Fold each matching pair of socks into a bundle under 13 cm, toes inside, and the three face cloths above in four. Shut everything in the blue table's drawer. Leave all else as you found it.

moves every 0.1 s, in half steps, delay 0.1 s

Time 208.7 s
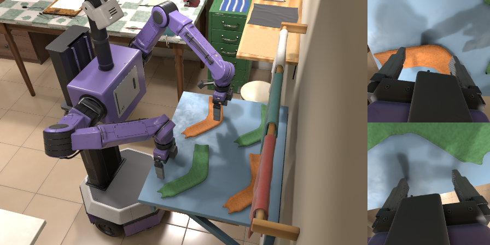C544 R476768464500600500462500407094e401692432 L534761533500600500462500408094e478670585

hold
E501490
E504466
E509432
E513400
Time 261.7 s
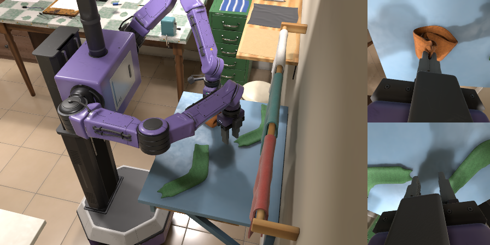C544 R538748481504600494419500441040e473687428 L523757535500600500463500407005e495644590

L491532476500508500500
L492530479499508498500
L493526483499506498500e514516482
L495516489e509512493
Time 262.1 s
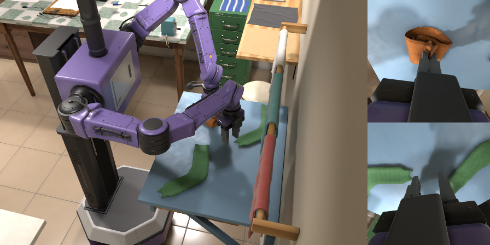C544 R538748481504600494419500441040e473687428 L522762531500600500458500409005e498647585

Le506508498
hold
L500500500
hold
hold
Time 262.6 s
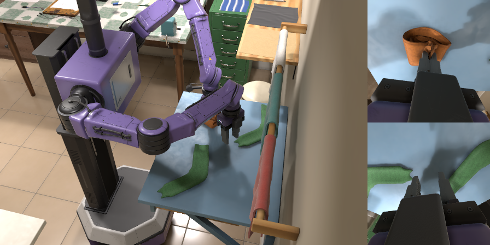C544 R538748481504600494419500441040e473687428 L522764530500600500457500410005e499648584

L500506500
L499508496500500500510
L496508493500500500508
L495504489500500500511
L492500488
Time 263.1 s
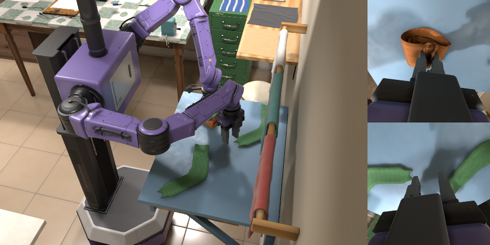C544 R538748481504600494419500441040e473687428 L521765530500600500457500410014e499649583

L492498486
L491496482
L492496479
L492496477
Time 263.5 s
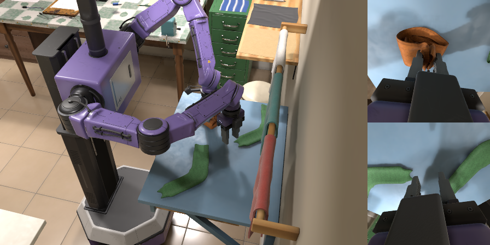C544 R538748481504600494419500441040e473687428 L520765527500600500457500410026e499648581

L490496478
L490496478
L490494480
L494496485
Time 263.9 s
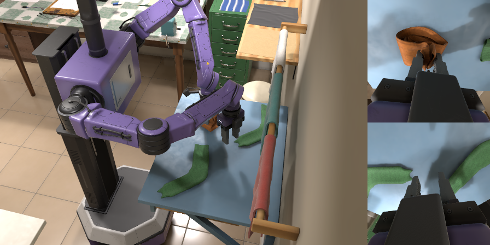C544 R538748481504600494419500441040e473687428 L518764523500600500457500410026e499648577

hold
hold
hold
L502486501
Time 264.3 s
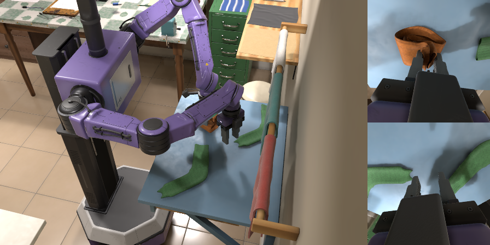C544 R538748481504600494419500441040e473687428 L518764521500600500457500410026e498648576

L504472501
L506460500
L506458500
L509460502
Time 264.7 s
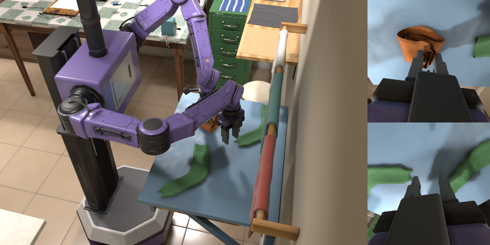C544 R538748481504600494419500441040e473687428 L518759521500600500457500410026e497646578

L511466503e494494522
L519476507499500498500
L529486515499498496500
L546492524496494493500
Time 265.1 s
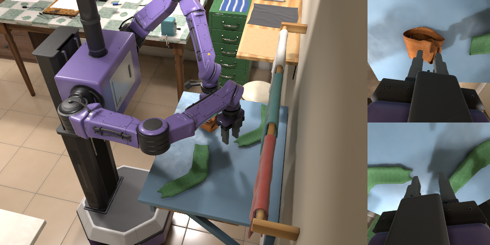C544 R538748481504600494419500441040e473687428 L521753522501600500457500410026e496644582

L563494532495490489503
L578494540494488485500
L588494548493486483500e499506534
R502502501 L596494552493484481500e501508535
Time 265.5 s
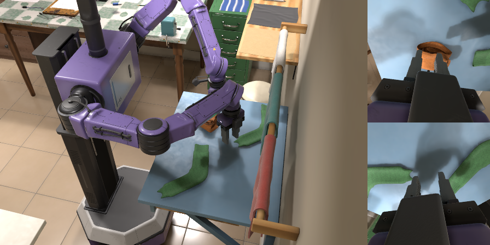C544 R538748481504600494419500441040e473687428 L533752528508600497463500407029e495644586

R504504505 L600494553494484479503e502512531
R507510510500502500500 L601496550495484481500
R510514514 L599498549495486483500
R516518518502504499500 L593498542496486485500
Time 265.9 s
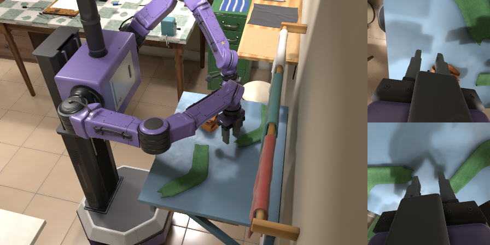C544 R539750482504600494419500441040e474687429 L550751538520598494472500404032e496647592

R519522522501506498500 L585498536498488486500
R520524526501506498500 L577502528499490490500
R520526528501506498500e513522532 L571508522498492494500
R523528529504506499500 L566518519497492497500
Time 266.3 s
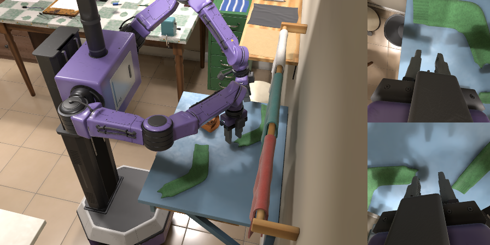C544 R542753486505600495417501444040e476689434 L565751544527596494479500402032e498650593

R525528528504506499500 L565524517497492497500e529544498
R525528528501506498500 L564530515497494497500
R523526529501506498500 L562532514497494497500
R520526528501506498500 L557534511497494497500
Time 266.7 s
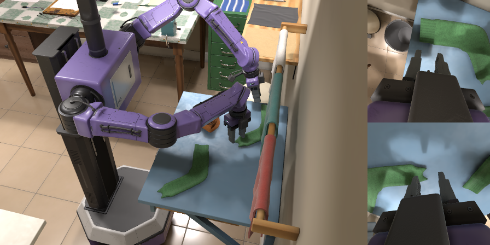C544 R547759491505600496415502447040e478693441 L577756547528596494483498401032e503658593

R519522524501506498500 L550534509
R516518518 L543528507497496497500
R511516516502504499500 L535522505
L522512504498498499500
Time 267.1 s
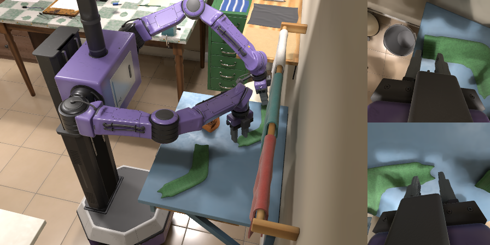C544 R550763495505600497413503450040e479695448 L586761549530595493486497401032e507666590

hold
L504500499
R500498500 L499500498
hold
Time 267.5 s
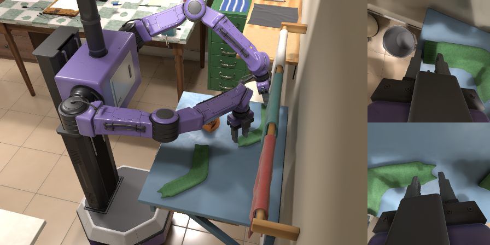C544 R550763496505600497413503451040e479696449 L588762549530595493487496401032e509669590

R500500500
R501506502 L502506499
R500512500 L503512497
R502518499 L505518495501500502500
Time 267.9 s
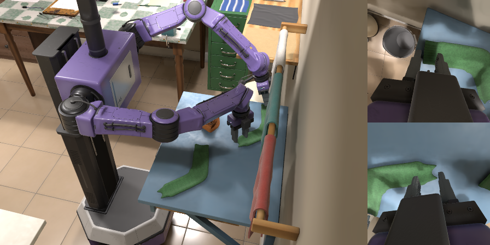C544 R550764496505600497413503451040e479696449 L588763549530595492487496401032e509669590

R502522499502500501500 L505520495
R502522501 L505520495501500502500
R501520502 L503520497
R501516502e496516501 L501516498
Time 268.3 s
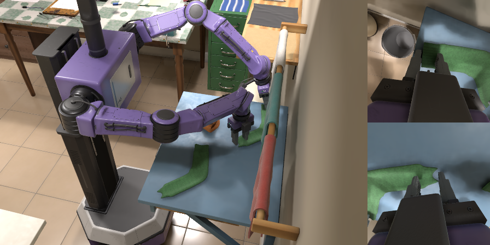C544 R551768496505600498413503451040e479698450 L589767548529595493487497401032e510672588

R500512500 L500512500
R499510498 L500510500
R499508498 L500508500
R500506500500500500497
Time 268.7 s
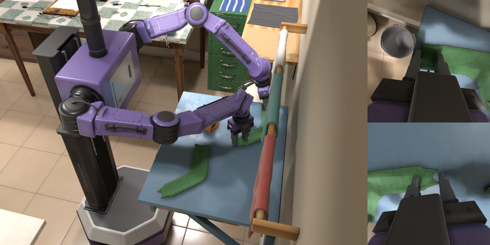C544 R551770496505600499413503451040e479700451 L590769548529596493487496401032e510674587

R500502500500500500496
hold
R500502500500500500503
hold
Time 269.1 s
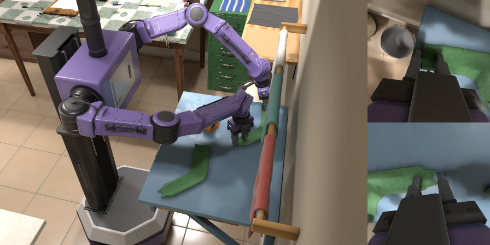C544 R551770496505600499413503451036e479701451 L589769548529595493487496401032e511674587

hold
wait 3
R502502501500500500492 L501502498501500502495
R505502503500500500490 L501502496502500501489
R507502504499500502494 L500502494
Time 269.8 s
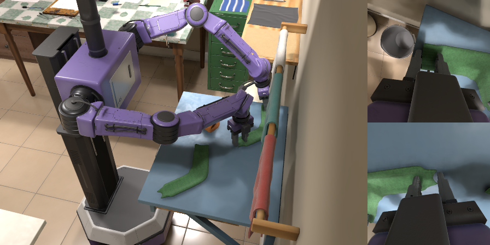C544 R551770496505600499413503451031e479701451 L590769548529596493487496401027e511674587

R507502504499500502490 L498502494502500499494
R507502504 L498502494
R507502502500500500493 L500502494502500499495
R507502504498500501500 L500502492
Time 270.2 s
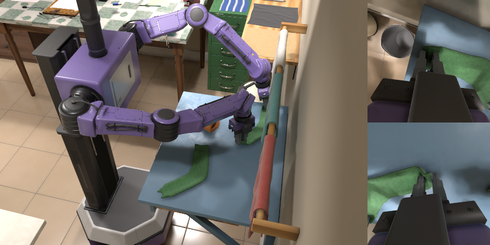C544 R552770497504600498413502451019e480701455 L589769547528596494487498401015e511674586

R507502504499500502496 L500502492502500499497
R507502504 L500502492502500499500
R507502504499500502495 L500502494502500499495
R507502504 L500502494
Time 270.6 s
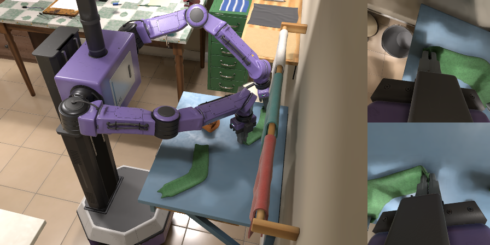C544 R553770498502600498413501451006e480701458 L589769546529596495487499401004e511674584

R507502504 L500502494502500499500
L500502494
hold
hold
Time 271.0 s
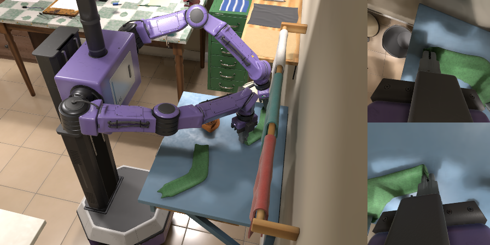C544 R554770498502600497413500451003e480702462 L589769545529596496487500401003e511673583

hold
L500502500
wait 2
R498492499 L498492499
R494480500 L494482500e497488511
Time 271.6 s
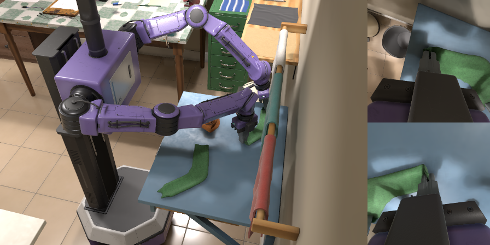C544 R554770498502600497413500451003e480702462 L589769545529596496487500401003e511673583

R491468498 L491470498
R489462499 L489464499
R487460499 L485462498
R487460497 L485462500
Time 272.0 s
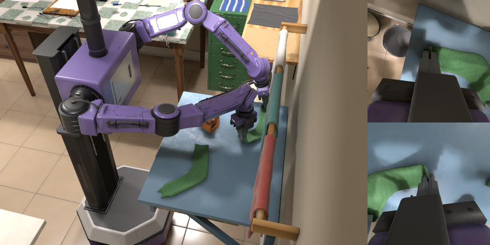C544 R553765498502600497413500451003e480699458 L587764544529596496487500401003e510670584

R485460498e501482475 L485462498
R482462497e498486469 L482464497
R479462493 L479464493
R475464486 L474466489501500502500
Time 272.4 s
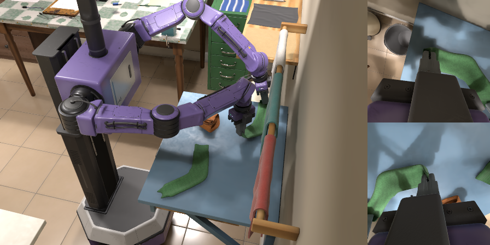C544 R550758498502600497413501451003e480695453 L585758544529596496487500401003e507664586

R467464480 L467464480
R461464473 L461464473
R455464465 L455464465501500502500
R451466460e478480429 L451466460501500504500
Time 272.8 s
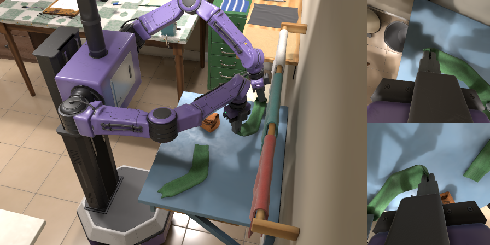C544 R544751494503600497413501451003e479690444 L579751541529596496487500401003e504658586

R450470454 L448470454e484468488
R448476454 L449474452499500504500
R447482453 L448480454
R448486454 L448486454499500504500
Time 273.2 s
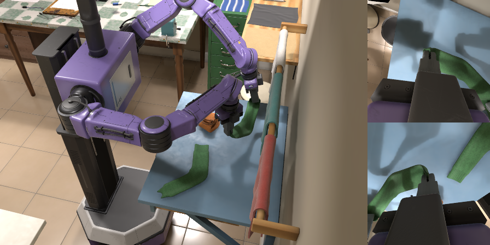C544 R535746486503600497413501451003e474687431 L570746532527596496487500401003e501652584

R449492452 L448492454
R449498452 L449496452501500504500
R448500448e459498441 L448498448
R445502445501498502500e454506438 L443500445
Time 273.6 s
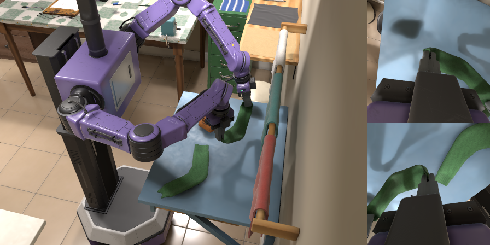C544 R526744478503600497413501451003e468684420 L560744524525597497487500401003e498648579

R442502441e450506439 L441500444501500502500
R439502438e444500441 L440500442
R439502438499498502500e440504442 L439502438
R438502436 L438502436499498502500
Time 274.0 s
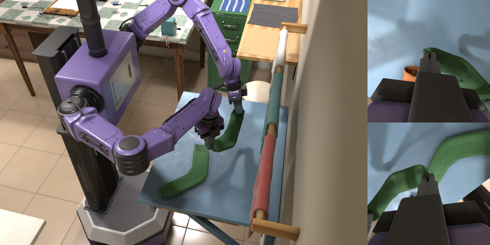C544 R516745467503600497413501450003e459684409 L550745514524597497487500401003e495644572

R438502436 L438500436e486492458
R438504436501498502500 L439502438
R441502438 L440502440501500502500
R442502441 L443502443
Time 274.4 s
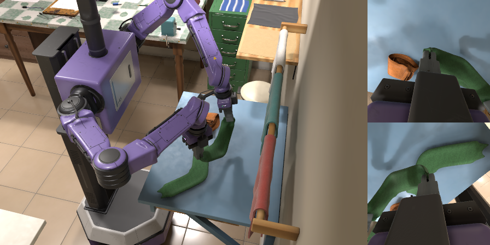C544 R505745456502600497414501449003e446685399 L539745502523597497488500401003e492643564

R445502445498498501500 L445502445501500502500
R448504448e432512471 L449502450
R452504455e435514475 L452502455499500502500
R456504461e440516479 L456502462499500504500
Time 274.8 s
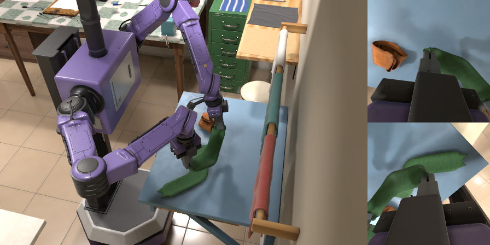C544 R495745446503600497414501448003e433686392 L529745493523597498488500401003e488642556

R462502469501498502500e450508485 L462502469e492502479
R466504474 L466504476e491504484
R472510481 L470510483e492506486
R473516487 L473514487501500502500
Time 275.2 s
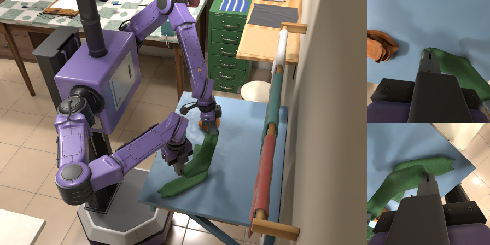C544 R488746440502600497415501448003e423688389 L522746487521598497488500401003e486642552

R476524490 L476524490
R479530493 L479530493
R484532494 L484532494501500502500
R488528495 L486528496499500502500
